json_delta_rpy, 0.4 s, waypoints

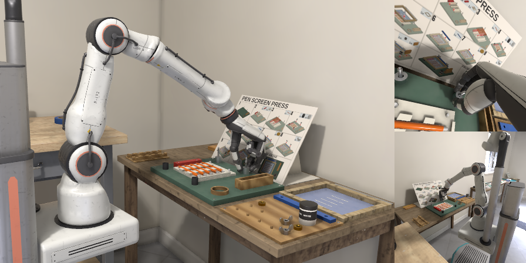R 633 -111 37, 0 0 -100, 93 -38 0, 16, tips 22 46 177, 34 81 178, 9 85 178, -15 61 80, -31 59 72. Base. Camera -464 -1100 455, 64 74 -20, 76 -65 3

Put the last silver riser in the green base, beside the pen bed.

{"arm": {"position": {"x": -0.1, "y": -0.1, "z": 0.0}, "grip": 0.16, "thumb": {"thumb_x": -0.1, "thumb_y": -3.6, "thumb_z": 0.2}, "index": {"index_x": 0.2, "index_y": 3.4, "index_z": 0.3}, "middle": {"middle_x": 0.5, "middle_y": 2.4, "middle_z": 0.2}, "ring": {"ring_x": -0.3, "ring_y": 0.4, "ring_z": -0.3}, "little": {"little_x": 0.9, "little_y": 0.5, "little_z": -0.3}}}
